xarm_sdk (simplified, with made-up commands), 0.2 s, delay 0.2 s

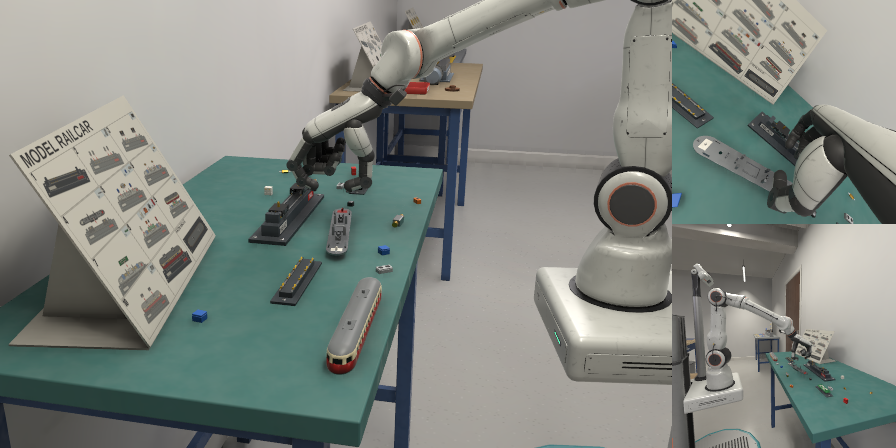R 576 -127 76, 1 -2 -100, 100 -3 1, 27, tips 23 33 155, 23 101 156, 9 62 105, -14 57 93, -31 56 84. Base. Camera 485 1193 485, 6 -94 -34, -100 -6 0
arm.set_servo_cartesian([576.1, -126.6, 76.3, 179.3, 0.9, 88.1])
arm.set_gripper_position(171)
arm.move_thumb(23.1, 32.6, 154.7)
arm.move_index(23.2, 101.1, 156.4)
arm.move_middle(9.2, 61.8, 105.5)
arm.move_ring(-13.9, 57.0, 93.5)
arm.move_little(-30.6, 55.7, 84.1)
base.move(0.0, 0.0, 0.0)

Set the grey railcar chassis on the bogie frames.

arm.set_servo_cartesian([558.8, -96.9, 49.6, 179.8, 0.4, 90.1])
arm.set_gripper_position(172)
arm.move_thumb(23.0, 32.4, 154.7)
arm.move_index(23.1, 101.1, 156.4)
arm.move_middle(9.2, 61.8, 105.6)
arm.move_ring(-14.0, 56.7, 92.8)
arm.move_little(-29.9, 55.7, 83.6)
base.move(-0.1, 0.0, 0.0)
